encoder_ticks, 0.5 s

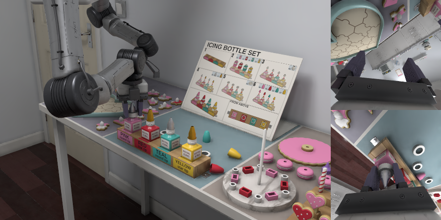R joints 7 30 -71 122 -164 96 145, 187 -81 105, 0 0 -100, 94 34 0, 34. L joints -21 45 -30 122 75 -80 34, 114 180 140, -50 -59 -64, 18 -79 59, 94. Torso joints 692. Base. Camera 363 -1196 570, -6 92 -38, 100 6 0
2130,2384,1238,3441,184,3143,3696,34,1806,2565,1703,3436,2900,1141,2431,94,692,0,0,2048

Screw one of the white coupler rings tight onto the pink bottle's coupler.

2128,2382,1240,3441,182,3145,3701,52,1805,2565,1703,3436,2900,1141,2431,94,692,0,0,2048
